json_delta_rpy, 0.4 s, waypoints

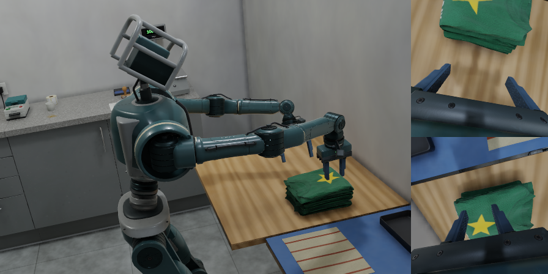R 639 -105 148, 5 7 -100, -100 -1 -5, 47. L 605 158 105, 0 -49 -87, -100 0 1, 109. Base. Camera -27 -1456 970, 15 91 -39, 97 -20 -11

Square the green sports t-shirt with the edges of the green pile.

{"right": {"position": {"x": -14.3, "y": -3.1, "z": 34.7}, "rotation": {"roll": -0.3, "pitch": 0.5, "yaw": 0.0}, "grip": 0.63}, "left": {"position": {"x": 0.0, "y": 0.0, "z": -0.1}}}
